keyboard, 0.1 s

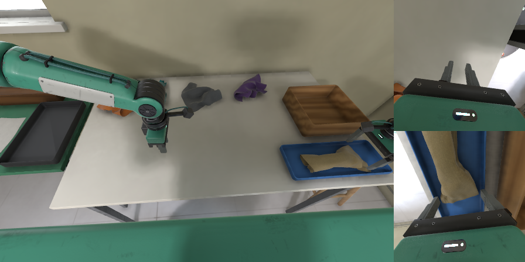R 599 527 297, 1 100 0, -8 0 100, 104. L -113 477 300, 0 100 0, 0 0 -100, 31. Head -3 53. Camera 572, 0 80 60, 100 0 0

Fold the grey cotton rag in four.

R> f4 s1 x5
